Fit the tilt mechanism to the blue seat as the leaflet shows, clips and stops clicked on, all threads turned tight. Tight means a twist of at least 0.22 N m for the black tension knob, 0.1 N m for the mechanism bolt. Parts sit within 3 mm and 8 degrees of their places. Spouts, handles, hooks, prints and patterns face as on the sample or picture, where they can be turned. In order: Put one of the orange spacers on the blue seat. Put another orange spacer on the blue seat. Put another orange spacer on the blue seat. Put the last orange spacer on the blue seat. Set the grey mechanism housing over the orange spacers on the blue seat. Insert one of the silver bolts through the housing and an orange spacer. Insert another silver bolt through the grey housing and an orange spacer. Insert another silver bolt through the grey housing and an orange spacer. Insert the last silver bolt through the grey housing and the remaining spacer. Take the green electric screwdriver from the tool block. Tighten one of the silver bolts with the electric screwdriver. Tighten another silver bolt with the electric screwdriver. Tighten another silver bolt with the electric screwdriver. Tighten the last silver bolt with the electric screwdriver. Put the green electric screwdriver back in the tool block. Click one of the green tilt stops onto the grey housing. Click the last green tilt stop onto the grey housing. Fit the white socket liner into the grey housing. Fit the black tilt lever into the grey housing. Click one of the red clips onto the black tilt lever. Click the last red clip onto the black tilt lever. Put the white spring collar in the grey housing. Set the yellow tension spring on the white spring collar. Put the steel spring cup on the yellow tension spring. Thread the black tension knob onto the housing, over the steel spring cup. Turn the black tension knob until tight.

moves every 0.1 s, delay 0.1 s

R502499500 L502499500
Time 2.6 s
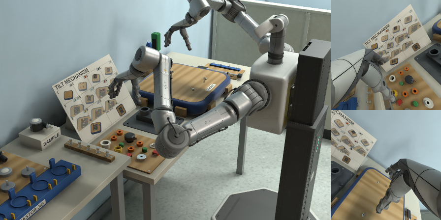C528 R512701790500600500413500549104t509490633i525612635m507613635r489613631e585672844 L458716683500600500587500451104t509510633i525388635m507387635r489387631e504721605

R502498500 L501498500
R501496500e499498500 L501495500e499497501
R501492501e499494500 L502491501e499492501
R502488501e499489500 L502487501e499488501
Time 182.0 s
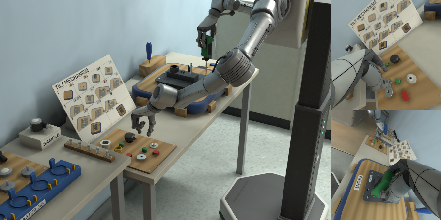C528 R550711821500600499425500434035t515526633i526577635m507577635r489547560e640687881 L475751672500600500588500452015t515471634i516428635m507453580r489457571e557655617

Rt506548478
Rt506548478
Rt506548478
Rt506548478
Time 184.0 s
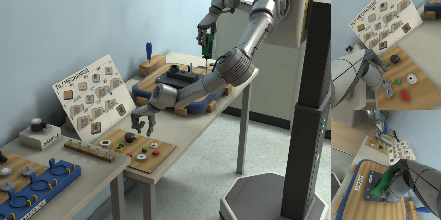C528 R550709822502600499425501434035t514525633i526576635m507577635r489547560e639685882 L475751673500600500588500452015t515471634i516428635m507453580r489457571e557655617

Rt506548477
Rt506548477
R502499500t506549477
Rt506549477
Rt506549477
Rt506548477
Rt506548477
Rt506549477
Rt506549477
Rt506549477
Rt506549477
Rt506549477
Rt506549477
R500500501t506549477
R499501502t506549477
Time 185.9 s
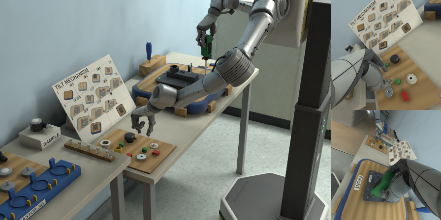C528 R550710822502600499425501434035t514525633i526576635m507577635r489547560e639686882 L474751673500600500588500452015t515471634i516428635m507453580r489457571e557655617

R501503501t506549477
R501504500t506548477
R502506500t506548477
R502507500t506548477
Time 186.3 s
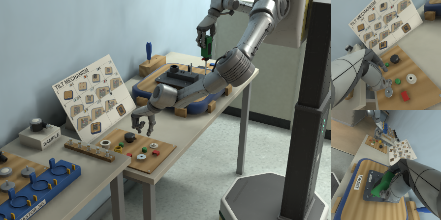C528 R549711822501600499425500434035t515525633i526576635m507577635r489547560e639686882 L475751673500600500588500452015t515471634i516428635m507453580r489457571e557655617

R502508501t506548477
Rt506548477
R502508501499500500500t506548478
Rt506548478
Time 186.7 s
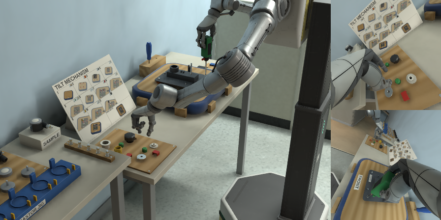C528 R549711822501600499425500434035t515525633i526576635m507577635r489547560e639686882 L475751672500600500588500452015t515471634i516428635m507453580r489457571e557655617

Rt506548478
Rt506548478
R502508501t506548478
Rt506548478
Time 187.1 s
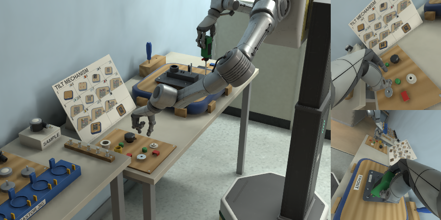C528 R549711822501600499425500434035t515525633i526576635m507577635r489547560e639686881 L475751673500600500588500452015t515471634i516428635m507453580r489457571e557655617

Rt506548478
Rt506548478
R502508500t506548478
Rt506548478
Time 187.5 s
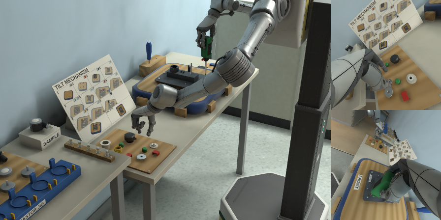C528 R549712822501600499425500434035t515525633i526576635m507577635r489547560e639686881 L475751673500600500588500452015t515471634i516428635m507453580r489457571e557655617

Rt506548478
Rt506548478
R503508501t506548478
Rt506548478
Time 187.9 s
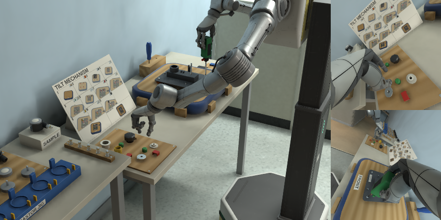C528 R549712822501600499425500434035t515525633i526576635m507577635r489547560e639687881 L475751673500600500588500452015t515471634i516428635m507453580r489457571e557655617

Rt506548478
Rt506548478
Rt506548478
R502507500t506548478
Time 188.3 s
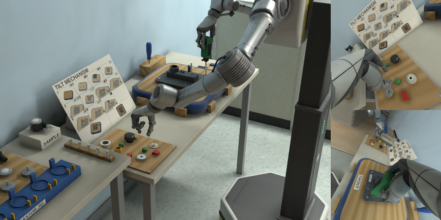C528 R549712822501600499425500434035t515525633i526576635m507577635r489547560e640687881 L475751673500600500588500452015t515471634i516428635m507453580r489457571e557655617

R502507500t506548478
Rt506548478
Rt506548478
R503507501t506548477
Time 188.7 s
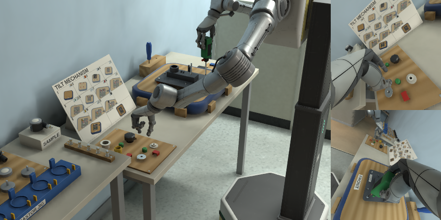C528 R549712822501600499425500434035t515525633i526576635m507577635r489547560e640687881 L475751673500600500588500452015t515471634i516428635m507453580r489457571e557655617

R503507500t506548477
Rt506548477
Rt506548477
Rt506548477
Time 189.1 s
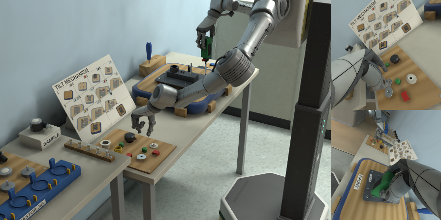C528 R549712822501600499426500433035t515525633i527576635m508577635r489547560e639686882 L475751673500600500588500452015t515471634i516428635m507453580r489457571e557655617

Rt506548477
Rt506548477
Rt506548477
Rt506548477
Rt506548477
R502506501500500500500t506548477
R502504501500498500500t506548477
R502502501499496500500t506548477
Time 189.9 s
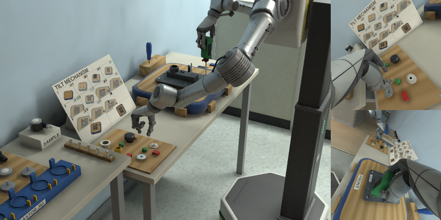C528 R549712822501600499427500432035t515525633i527576635m508577635r489547560e639686882 L475751673500600500588500452015t515471634i516428635m507453580r489457571e557655617

R502501500499495500500t506548478
R502499500t506548478
R503498500500499500500t506548478
R502496500t506548478
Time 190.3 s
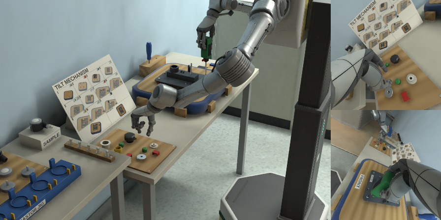C528 R549712822501600499431500428035t515525633i526576635m507577635r489547560e638684883 L474751673500600500588500452015t515471634i516428635m507453580r489457571e557655617

R502493500t506548478
R501487501t506548478
R500483502t506548478
R493478505499501500500t506548478
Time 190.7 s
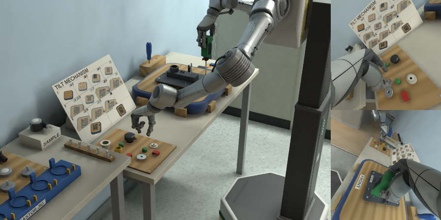C528 R550710822501600499431500428035t515525633i526576635m507577635r489547560e638683884 L474751673500600500588500452015t515471634i516428635m507453580r489457571e557655617

R484474510t506548478
R473478517499502500500t506548478
R463485523t506548478
R458492525500503501500t505548478
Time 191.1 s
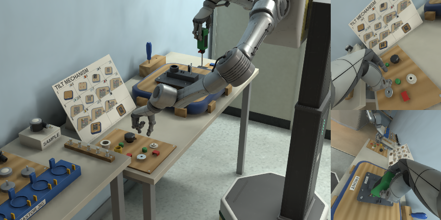C528 R543701826502600498430500429035t515525633i526576635m507577635r489547560e631677886 L475751673500600500588500452015t515471634i516428635m507453580r489457571e557655617

R457497526500503501500t505548478e472495494
R458501526500503501500t505548478
R458502526500503501500t505548478
R460505525t505548478
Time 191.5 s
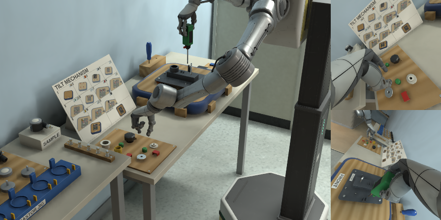C528 R521700838502600497427499432035t515525633i526576635m507577635r489547560e616673883 L474751673500600500588500452015t515471634i516428635m507453580r489457571e558655617

R464509522500502501500t505548478
R474513516t505548478
R486515509t505548478
R496514504t505548478
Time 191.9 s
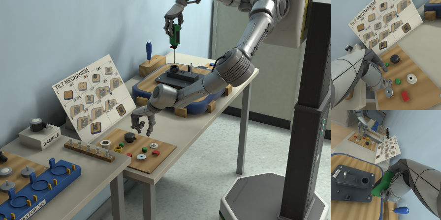C528 R507705846502600496425499433035t515525633i526576635m507577635r489547560e608672880 L474752673500600500588500452015t515471634i516428635m507453580r489457571e558655617

R501510502t505548478
R502505501t505548478
R502501500500501501500t505548478
Rt505548478
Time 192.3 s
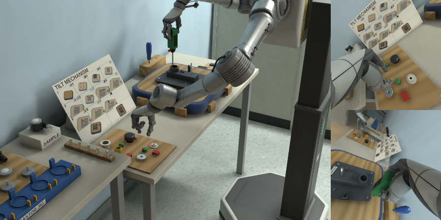C528 R506709847501600497425499434035t515525633i526576635m507577635r489547560e608673879 L475751673500600500588500452015t515471634i516428635m507453580r489457571e558655617

Rt505548478
Rt505548478
Rt505548478
Rt505548478
R502497500t504548478
Rt504548478
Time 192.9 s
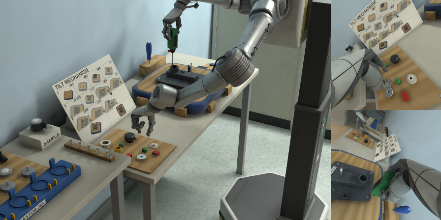C528 R506709847500600497425498434035t515525633i526576635m507577635r489547560e609674879 L474751673500600500588500452015t515471634i516428635m507453580r489457571e558655617

Rt504548478
Rt504548478
Rt504548478
Rt504548478
Rt504548478
Rt504548478
Rt504548478
Rt504548478
R502498501t504548478
R503499502t504548478
R503500502t504548478
R503501501t504548478
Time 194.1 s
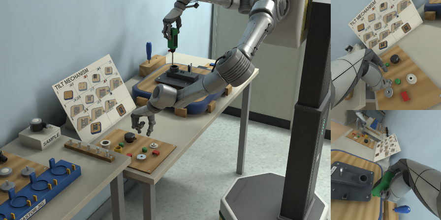C528 R507709847500600497425498434035t515525633i526576635m507577635r489547560e609674879 L474752673500600500588500452015t515471634i516428635m507453580r489457571e558655617

R502502501t504548478
R502502501t504548478
R501502500t503548478
R502503500t503548478
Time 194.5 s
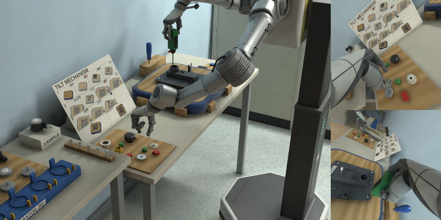C528 R507710847500600497425498434035t515525633i526576635m507577635r489547560e609674879 L474752673500600500588500452015t515471634i516428635m507453580r489457571e558655617

R502504500t503548478
R502505500t503548478
R502506501t503548478
R502507501t503548478
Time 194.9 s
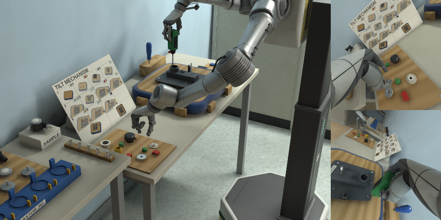C528 R507711847500600497425498434035t515525633i526576635m507577635r489547560e609675879 L475751673500600500588500452015t515471634i516428635m507453580r489457571e558655617

Rt503548478
Rt503548478
Rt503548478
Rt503548478
